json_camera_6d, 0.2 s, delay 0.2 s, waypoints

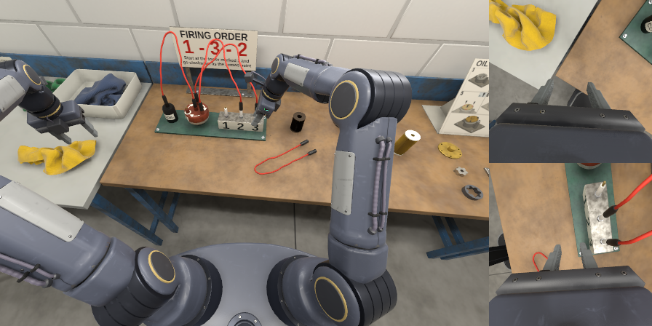R 42 -166 768, -35 46 82, 16 -83 54, 36. L -513 -84 643, -6 43 90, 92 -32 21, 66. Base. Head 0 56. Camera 699, 0 -55 -83
{"right": {"position": [0.042, -0.166, 0.768], "rotation": [-0.921, -0.323, -0.216, 0.165, -0.828, 0.537], "gripper": 0.036}, "left": {"position": [-0.513, -0.084, 0.643], "rotation": [-0.381, -0.843, 0.380, 0.923, -0.321, 0.213], "gripper": 0.066}, "base": [0.000, 0.000, 0.000], "head": [0.001, 0.984]}

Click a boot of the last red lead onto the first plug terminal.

{"right": {"position": [0.132, -0.152, 0.771], "rotation": [-0.985, 0.114, -0.130, -0.167, -0.824, 0.541], "gripper": 0.036}, "left": {"position": [-0.513, -0.084, 0.643], "rotation": [-0.381, -0.843, 0.380, 0.923, -0.320, 0.214], "gripper": 0.065}, "base": [0.000, 0.000, 0.000], "head": [0.018, 0.977]}
